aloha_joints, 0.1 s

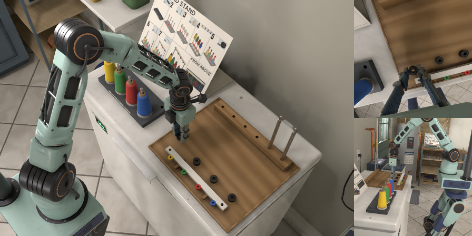R joints -22 35 -32 113 29 39 -23, 479 -33 72, 1 0 -100, -9 -100 0, 27. Torso joints 399. Base. Camera -35 -552 1209, 40 42 -82, 72 -70 -1
[-0.387, 0.612, -0.565, 1.974, 0.502, 0.685, -0.396, 0.19, 0.399, 0.000, 0.000, 0.000]

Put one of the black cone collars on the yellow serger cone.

[-0.472, 0.599, -0.596, 1.884, 0.453, 0.791, -0.274, 0.13, 0.399, 0.000, 0.000, 0.000]
